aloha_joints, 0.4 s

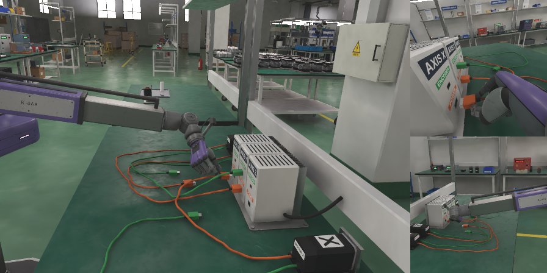R joints -29 79 244 -58 -74 150, 822 235 45, 70 -2 -71, -1 -100 2, 0, tips 15 34 122, 15 65 123, 7 33 74, -8 29 67, -17 31 59. Torso joints 611. Base. Camera 996 -693 499, -23 92 -32, 97 25 4
[-0.512, 1.384, 0.244, -1.006, -1.286, 2.611, 0.00, 0.015, 0.034, 0.122, 0.015, 0.065, 0.123, 0.007, 0.033, 0.074, -0.008, 0.029, 0.067, -0.017, 0.031, 0.059, 0.611, 0.000, 0.000, 0.000]

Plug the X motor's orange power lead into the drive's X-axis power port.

[-0.518, 1.372, 0.243, -1.054, -1.264, 2.674, 0.00, 0.015, 0.039, 0.120, 0.015, 0.060, 0.122, 0.007, 0.033, 0.076, -0.009, 0.030, 0.067, -0.016, 0.031, 0.062, 0.611, 0.000, 0.000, 0.000]
